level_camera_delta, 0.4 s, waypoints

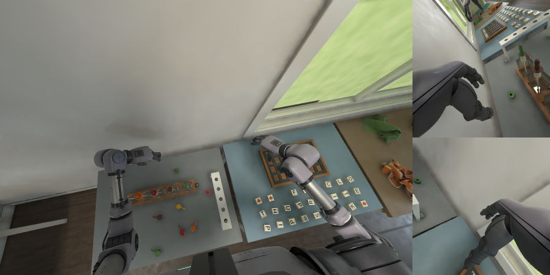R 285 698 197, 0 100 0, -60 0 80, 96, tips 15 -12 123, 26 105 124, 5 106 125, -16 106 122, -40 102 103. L -292 744 152, -1 100 1, -92 0 -39, 58, tips 15 -10 124, 24 -83 126, 5 -83 125, -11 -40 65, -27 -38 59. Base. Camera 1789, 0 93 36, 100 0 0

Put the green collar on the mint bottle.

R500500500t500500500i500500500r500500500 L547629493500496499501t500501500i500500500m500500500r500500500l500500500 B500500500
